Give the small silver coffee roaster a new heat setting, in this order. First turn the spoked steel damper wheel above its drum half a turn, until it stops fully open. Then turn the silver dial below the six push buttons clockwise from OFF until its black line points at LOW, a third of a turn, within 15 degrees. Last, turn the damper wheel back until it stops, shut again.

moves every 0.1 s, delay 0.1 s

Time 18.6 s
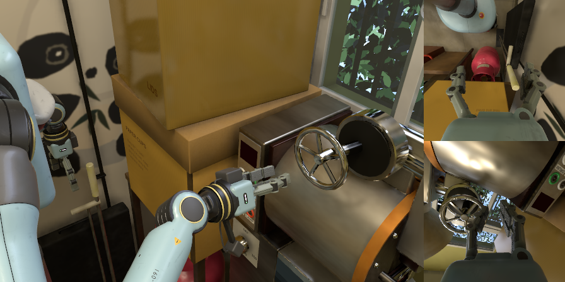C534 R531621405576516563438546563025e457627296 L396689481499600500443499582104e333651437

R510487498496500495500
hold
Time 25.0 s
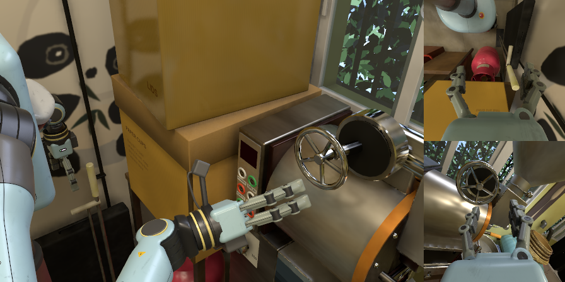C534 R532612381591484538521441422061e458607283 L396689481499600500443499582104e333651437

hold
hold
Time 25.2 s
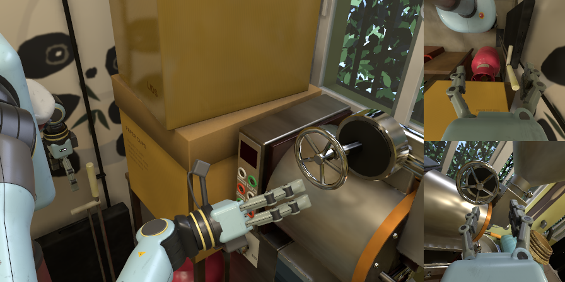C534 R532612381591484538521441422061e458607283 L396689481499600500443499582104e333651437

hold
hold
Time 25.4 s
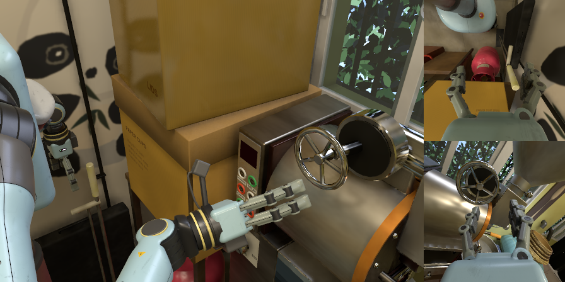C534 R532612381591484538521441422061e458607283 L396689481499600500443499582104e333651437

done
